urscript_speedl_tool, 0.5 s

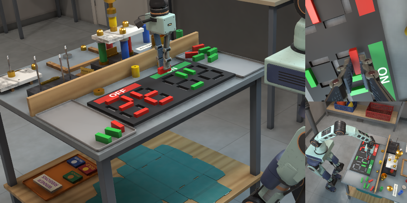R -15 665 1693, 1 100 0, -65 0 76, 15. Base. Camera 750, -4 43 90, 100 8 0

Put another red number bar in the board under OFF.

speedl(in_tool([0.204, 0.013, 0.011, 0.00, -0.01, -0.04]), a=5)
rq_move(239)
set_base([0.000, 0.000, 0.000])
